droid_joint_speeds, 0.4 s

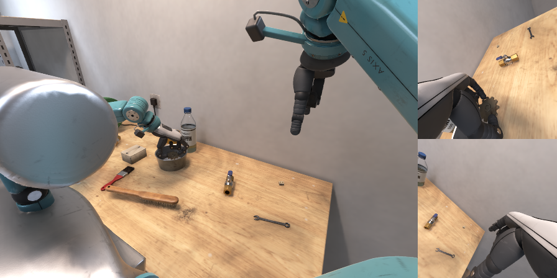R joints 155 51 -86 94 -80 104 -136, 465 -278 369, 0 0 -100, 100 0 0, 72, tips 15 -12 123, 16 105 124, 6 43 74. L joints 111 49 -83 112 83 -67 28, 540 142 101, 0 0 -100, -79 61 0, 24, tips 17 -20 107, 17 -73 108, 6 -45 63. Torso joints 195. Camera 75 -318 501, 75 48 -45, 54 -84 0

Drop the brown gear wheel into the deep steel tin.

[0.00, 0.00, 0.00, 0.00, 0.00, 0.00, 0.00, 0.25, 0.000, 0.000, 0.000, 0.000, 0.000, 0.000, 0.000, 0.000, 0.000, -0.07, 0.06, 0.01, -0.49, -0.05, 0.00, -0.18, 0.91, 0.000, 0.000, 0.000, 0.000, 0.000, 0.000, 0.000, 0.000, 0.000, 0.000]
